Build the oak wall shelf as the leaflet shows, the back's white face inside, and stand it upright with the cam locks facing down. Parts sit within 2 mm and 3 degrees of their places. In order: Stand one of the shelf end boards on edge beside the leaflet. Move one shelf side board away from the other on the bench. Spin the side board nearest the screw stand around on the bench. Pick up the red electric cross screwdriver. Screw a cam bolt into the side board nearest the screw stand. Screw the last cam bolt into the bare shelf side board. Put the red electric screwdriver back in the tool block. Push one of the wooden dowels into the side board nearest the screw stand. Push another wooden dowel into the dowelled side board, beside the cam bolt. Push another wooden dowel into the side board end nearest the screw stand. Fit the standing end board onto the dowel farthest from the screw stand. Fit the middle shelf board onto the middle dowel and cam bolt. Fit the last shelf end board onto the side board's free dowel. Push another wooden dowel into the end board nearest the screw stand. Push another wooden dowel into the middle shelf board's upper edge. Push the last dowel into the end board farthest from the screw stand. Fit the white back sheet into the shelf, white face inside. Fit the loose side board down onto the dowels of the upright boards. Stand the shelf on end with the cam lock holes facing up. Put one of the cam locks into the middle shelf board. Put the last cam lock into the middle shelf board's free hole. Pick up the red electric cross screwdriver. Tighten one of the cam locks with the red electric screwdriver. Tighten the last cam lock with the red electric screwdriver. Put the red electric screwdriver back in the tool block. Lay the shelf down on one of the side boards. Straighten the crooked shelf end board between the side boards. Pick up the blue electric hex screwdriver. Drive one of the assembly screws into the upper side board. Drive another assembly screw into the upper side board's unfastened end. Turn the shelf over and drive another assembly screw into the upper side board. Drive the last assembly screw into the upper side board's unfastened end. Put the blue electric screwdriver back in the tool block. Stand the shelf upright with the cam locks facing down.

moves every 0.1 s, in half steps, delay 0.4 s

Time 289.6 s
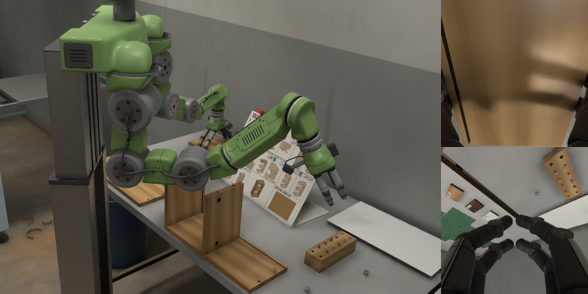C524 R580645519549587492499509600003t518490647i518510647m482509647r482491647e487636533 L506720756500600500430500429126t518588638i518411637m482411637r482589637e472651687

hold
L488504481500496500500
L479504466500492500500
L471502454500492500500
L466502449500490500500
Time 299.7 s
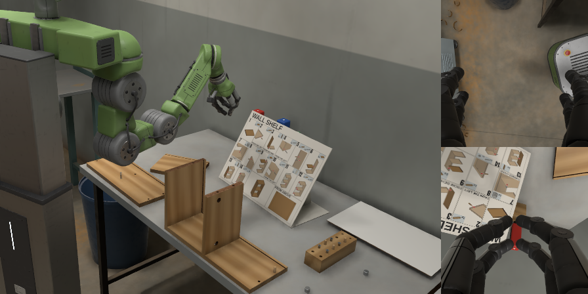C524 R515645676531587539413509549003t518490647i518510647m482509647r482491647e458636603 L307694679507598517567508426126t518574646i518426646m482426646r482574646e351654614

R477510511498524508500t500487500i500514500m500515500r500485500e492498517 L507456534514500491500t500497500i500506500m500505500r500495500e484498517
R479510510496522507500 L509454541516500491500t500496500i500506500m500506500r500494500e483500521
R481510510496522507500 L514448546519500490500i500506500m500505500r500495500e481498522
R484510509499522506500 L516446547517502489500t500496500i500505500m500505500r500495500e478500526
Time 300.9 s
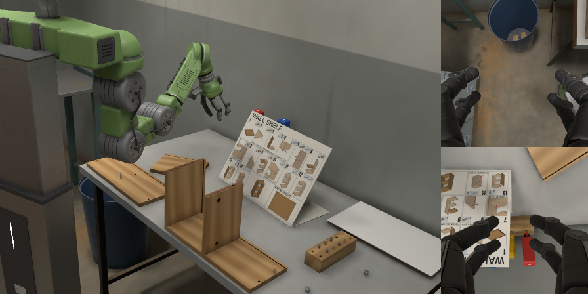C524 R505651682532593521442502581039t518472647i518528647m482528647r482472647e454633609 L315668704523587544568518429097t518560647i518446646m482444646r482556646e343651624

R486510507498522508500 L546456560514502485500t500495500i500506500m500506500r500494500
R486514509498526508500 L553458563512502482500t500496500i500505500m500505500r500495500
R483516511498528510500 L553468557508502483500t500495500i500505500m500505500r500495500
R484516509498528510500 L547476544505502487500t500495500i500505500m500505500r500495500
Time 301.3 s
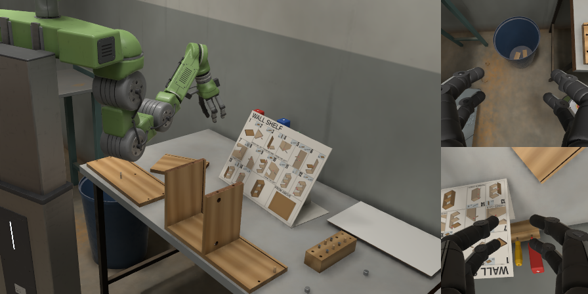C524 R502654684530594514455500590039t518472647i518528647m482528647r482472647e453630612 L321659715531581551569518430085t518554647i518453646m482451646r482549646e339650630

R486516507498526508500 L544484533504502491500t500495500i500505500m500505500r500495500
R488514506498524508500 L554486535503502488500t500496500i500505500m500505500r500495500
R488512506498524508500 L567488540499504485500t500495500i500505500m500505500r500495500
R488512508498524508500 L562492535497502487500t500495500i500505500m500505500r500495500
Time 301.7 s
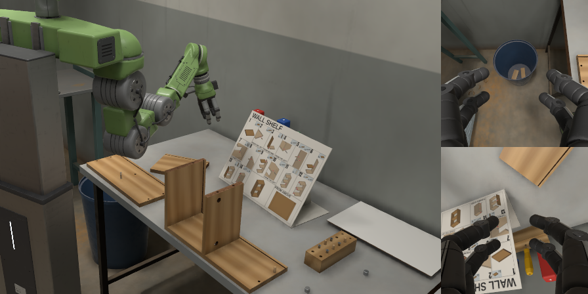C524 R498658686526596507474500597039t518472647i518528647m482528647r482472647e453627616 L332651729541573555569514429073t518548647i518460646m482457646r482543646e337648637

R490514508498522508500 L552494524496502489500t500495500i500505500m500505500r500495500e505504524
R490514506498522508500 L559498522494502488500t500495500i500505500m500505500r500495500
R491514504498522508500e507496514 L573500523492502488500t500495500i500505500m500505500r500495500
R491514504500522508500e509498514 L571500520492502490500t500495500i500505500m500505500r500495500
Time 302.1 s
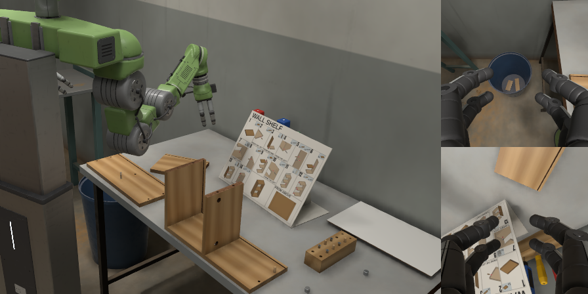C524 R496661688521598501492501600039t518472647i518528647m482528647r482472647e454623619 L344649737548569554569508428061t518542647i518465646m482463646r482537646e337647642

R493514505500522508500e509500514 L563504512494502492500t500495500i500505500m500505500r500495500
R493514503498522508500e509500516 L562508508492502492500t500495500i500505500m500505500r500495500
R493514503498522508500e509500514 L569512505488502491500t500495500i500504500m500505500r500495500
R493512505499522506500e509500514 L582518502484500490500t500495500i500504500m500505500r500495500
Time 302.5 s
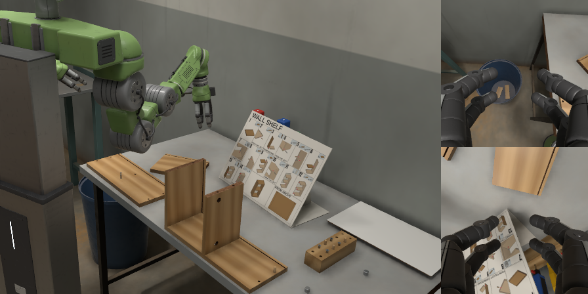C524 R493664689515599496509503600039t518472647i518528647m482528647r482472647e455621622 L358649743555568549568499427049t518536647i518471646m482469646r482532646e339647648

R493516505498524508500e509504514 L593526497479500491500t500495500i500504500m500505500r500495500
R493518505498528510500e512504517 L581528494479500493500t500495500i500504500m500505500r500495500
R495520505498528510500e512504517 L559522491485500494500t500495500i500504500m500505500r500495500
R495512503499518506500e508504512 L530512493493500496500t500495500i500504500m500505500r500495500e507502504
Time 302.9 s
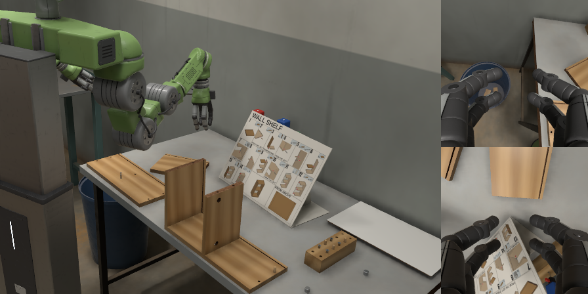C524 R491667691509599493525505597039t518472647i518528647m482528647r482472647e456621625 L373651745559568543567488427037t518530647i518477646m482475646r482526646e343647651

Lt500495500i500504500m500505500r500495500e504496499
L499496496t500495500i500504500m500505500r500495500
Lt500495500i500504500m500505500r500495500
Lt500495500i500504500m500505500r500495500
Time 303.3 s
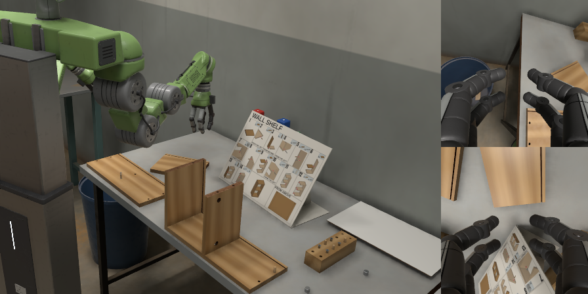C524 R490672692501599490543509590039t518472647i518528647m482528647r482472647e459622628 L388657744562571534566476429026t518523647i518481646m482481646r482520646e347646653

Lt500495500i500504500m500505500r500495500
R502500498 Lt500495500i500504500
R503500497 Lt500495500
Lt500496499i500505498m500506498r500494498
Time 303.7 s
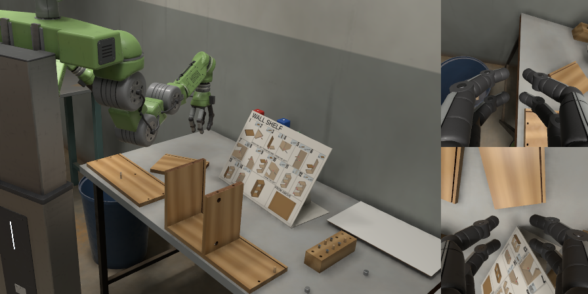C524 R490672692500599490544509589039t518472647i518528647m482528647r482472647e459622628 L389657744563570534566475429015t518517647i518486646m482486647r482514647e348646653

Lt500498500i500501500m500501500r500499500
R500498498 Lm500499500
Lm500498501
R498504500500506502500 L513506495496500499500
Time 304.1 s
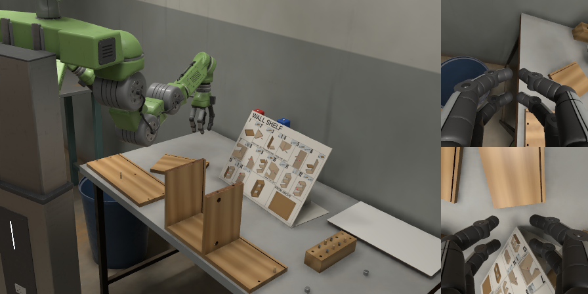C524 R490672692500599490544509589039t518472647i518528647m482528647r482472647e459622629 L389657744563570534566475429004t518511647i518490646m482491646r482510646e348646653

R496510501499516504500 L539520490488500497500
R498514502499522506500e510506510 L557530484482500498500e509498506
R498516502498524508500e512508511 L562534479480498497500
R497518503498524508500e512504511 L558534478480498497500
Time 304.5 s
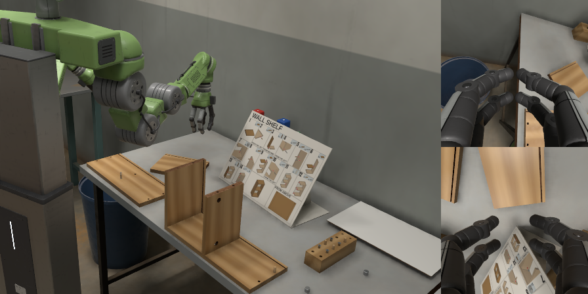C524 R490672692500599490544509589039t518472647i518528647m482528647r482472647e459622629 L389657744563570534566475429003t518509647i518491646m482491646r482509646e348646653

R497516503498522508500e512506511 L548532480482500498500e509498504
R496516501498522508500e512510509 L549536476480498497500
R496516501498524508500 L562550469474496496500
R498518502498524508500 L574562462470496497500
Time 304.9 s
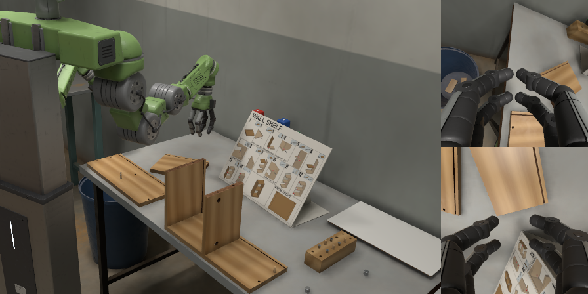C524 R489676693494599489558513581039t518472647i518528647m482528647r482472647e461622630 L401664740564573525566465434003t518509647i518491646m482491647r482509646e351646653

R500518502500524508500 L575566458469496499500
R500518500500524508500 L565560459473498500500
R498516500498522508500 L549548466478498499500
R498516500498522508500 L538540470480498499500
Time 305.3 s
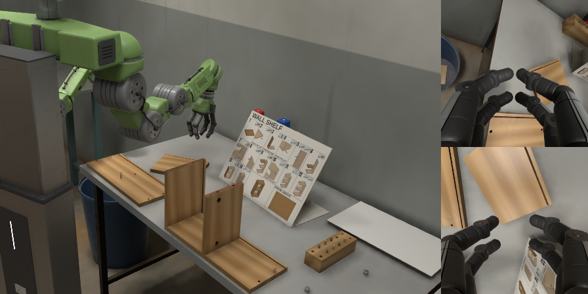C524 R488679694486598488570518569039t518472647i518528647m482528647r482472647e463623632 L413674735565575513566452442003t518509647i518491646m482491647r482509646e355646654

R498516500499522506500 L536540469482496500500
R500520500498526508500 L541548466479496501500
R502524500498530510500 L546556461477496501500
R504526501498530510500 L543552463479496501500
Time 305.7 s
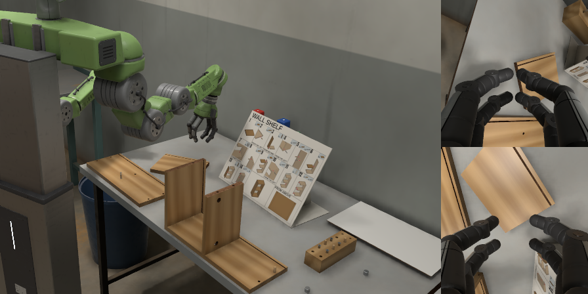C524 R488684695478597490579523556039t518472647i518528647m482528647r482472647e465623632 L426686727565576499568442454003t518509647i518491646m482491647r482509646e359647655

R502522500498526508500 L534542469481498502500
R502518498499524506500 L531534472484498500500
R500516498499522506500 L536538469484498500500
R500516498498522508500 L531534470487500501500
